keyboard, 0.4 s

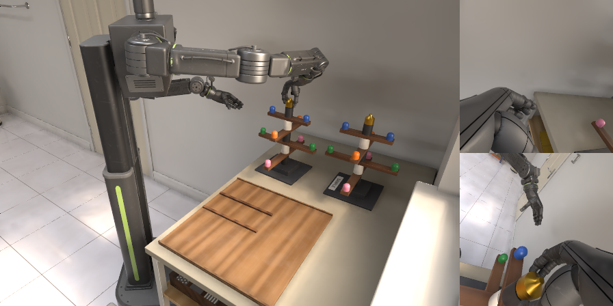R 231 439 1181, 0 100 0, -47 0 88, 34, tips 12 16 104, 20 63 106, 5 63 105, -8 33 55, -18 33 49. L 22 543 1416, 64 51 -57, -58 -16 -80, 81, tips 13 10 103, 18 -89 104, 3 -90 105, -11 -90 102, -24 -88 86. Base. Camera 742, 0 49 87, 100 1 0

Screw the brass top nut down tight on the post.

R> a1 e2 x22 thumb 1 6 0 index 0 -8 0 middle 0 -6 0
